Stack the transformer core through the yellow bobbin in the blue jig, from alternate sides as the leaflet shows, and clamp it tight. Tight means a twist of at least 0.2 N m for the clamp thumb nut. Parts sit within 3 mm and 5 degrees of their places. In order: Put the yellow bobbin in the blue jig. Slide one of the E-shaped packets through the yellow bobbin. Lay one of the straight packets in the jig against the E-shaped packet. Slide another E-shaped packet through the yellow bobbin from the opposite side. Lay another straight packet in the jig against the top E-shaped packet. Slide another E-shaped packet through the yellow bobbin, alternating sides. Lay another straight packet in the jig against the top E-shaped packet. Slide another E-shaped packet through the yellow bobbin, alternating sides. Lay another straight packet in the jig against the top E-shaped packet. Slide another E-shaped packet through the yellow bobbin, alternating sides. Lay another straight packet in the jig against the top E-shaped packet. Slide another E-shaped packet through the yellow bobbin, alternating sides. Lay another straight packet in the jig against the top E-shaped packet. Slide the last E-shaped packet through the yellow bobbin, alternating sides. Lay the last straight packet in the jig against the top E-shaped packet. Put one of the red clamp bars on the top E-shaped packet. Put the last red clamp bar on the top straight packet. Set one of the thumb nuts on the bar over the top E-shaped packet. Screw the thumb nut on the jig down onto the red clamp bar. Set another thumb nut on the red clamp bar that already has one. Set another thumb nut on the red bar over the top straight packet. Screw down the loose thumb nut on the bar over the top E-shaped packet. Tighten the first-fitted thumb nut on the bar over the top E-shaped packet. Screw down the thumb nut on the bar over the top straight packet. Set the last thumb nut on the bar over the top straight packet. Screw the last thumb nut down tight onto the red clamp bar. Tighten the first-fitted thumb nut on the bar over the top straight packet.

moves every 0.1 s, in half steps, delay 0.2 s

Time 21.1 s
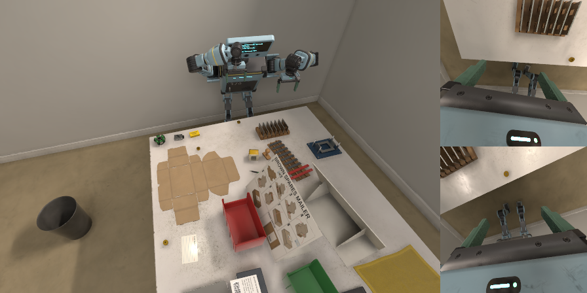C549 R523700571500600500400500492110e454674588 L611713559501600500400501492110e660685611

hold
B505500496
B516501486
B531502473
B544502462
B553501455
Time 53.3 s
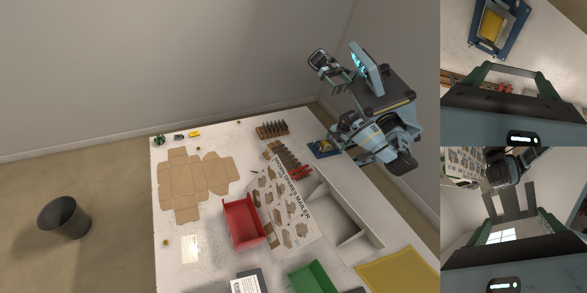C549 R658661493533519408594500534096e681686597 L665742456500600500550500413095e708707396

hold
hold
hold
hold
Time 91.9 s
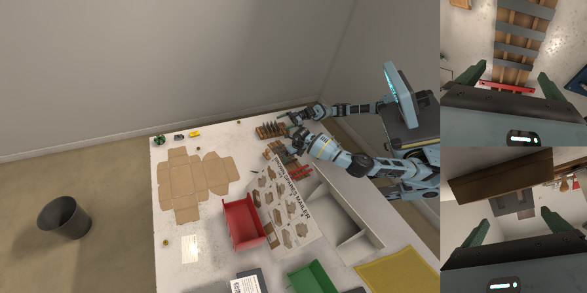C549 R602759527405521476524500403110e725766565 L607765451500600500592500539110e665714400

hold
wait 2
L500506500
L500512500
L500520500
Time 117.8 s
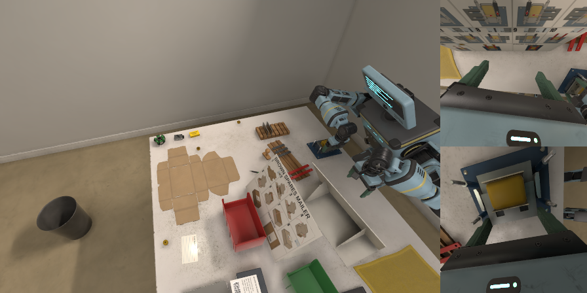C549 R671766470497598517597499523096e656706535 L656724377500600500486500599100e716698339

R498500508500500500510
R498500504500498500505
hold
hold
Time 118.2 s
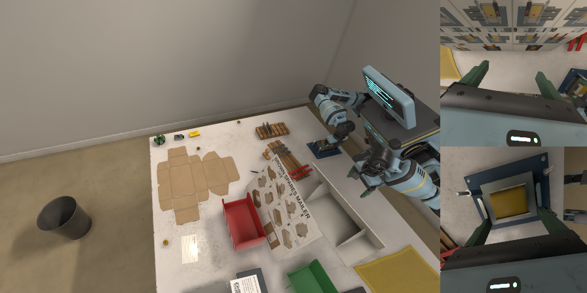C549 R671766473497599517597499523101e657707539 L656724376500600500486500599100e716698339

R498500500
R498496498
R498488496
R500468492
R501450488
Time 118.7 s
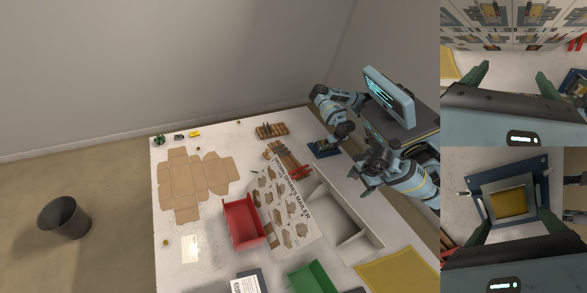C549 R671766473498599517597498524100e657706539 L656724377500600500486500599100e716698339

R503434486e511456487
R499426486
R483432483500500498500
R463448482498500496509
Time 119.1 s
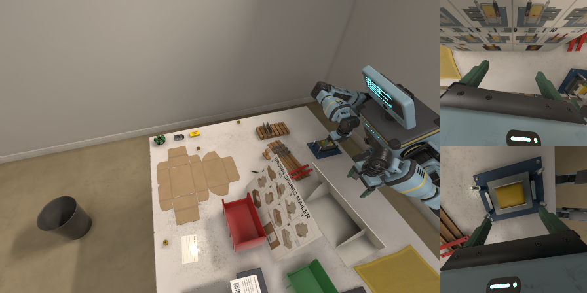C549 R671753470497599517597499524101e658700537 L656724377500600500486500599100e716698339

R433474478496498494500
R409498477494496492500
R395516480494496492500
R387524484492496496500
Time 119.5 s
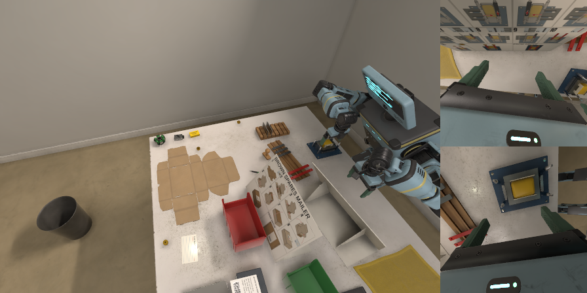C549 R660744466501599515597496525110e659697535 L656724377500600500486500599100e716698339

R384530488492496498500e493528480
R384534494492494498500e495522476
R384538500490492499500
R388544506490492503500
